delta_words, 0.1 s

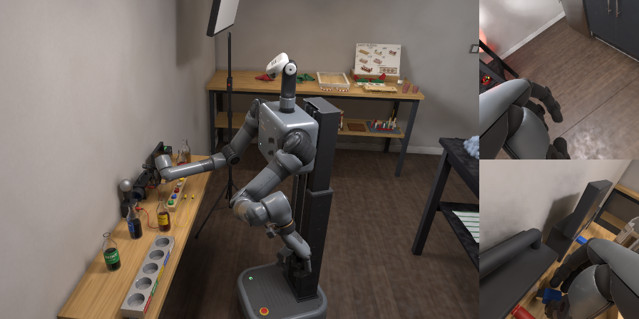R -435 1039 1610, -24 97 2, -7 -4 100, 19, tips 16 28 124, 25 62 125, 6 65 125, -13 40 66. L 161 834 788, -24 96 -10, -95 -21 23, 10, tips 17 -28 108, 26 -65 109, 6 -44 75, -13 -41 67. Base. Camera 1084, 0 49 87, 100 -1 0

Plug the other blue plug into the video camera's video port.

R right 0 close 2t500500500i500495500m500501500r500500500 L right 0 open 1t500500500i500500500m500500500r500500500
